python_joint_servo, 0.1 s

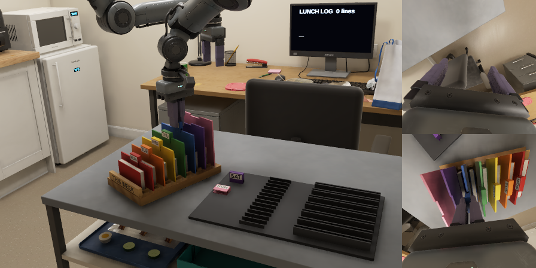R joints 56 4 -107 88 -69 -33 67, 281 32 1001, 0 0 -100, -96 -27 0, 11. L joints 23 4 10 75 0 -98 -11, 555 350 1088, 0 0 -100, 0 100 0, 94. Torso joints 731. Base. Camera -128 -1056 1410, 38 85 -36, 91 -42 -4
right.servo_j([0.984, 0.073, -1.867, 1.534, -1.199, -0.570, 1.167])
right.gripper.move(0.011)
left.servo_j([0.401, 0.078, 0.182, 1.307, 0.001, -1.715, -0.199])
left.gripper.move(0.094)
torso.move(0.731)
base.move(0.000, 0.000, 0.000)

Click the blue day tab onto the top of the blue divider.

right.servo_j([0.977, 0.071, -1.872, 1.520, -1.184, -0.571, 1.152])
right.gripper.move(0.000)
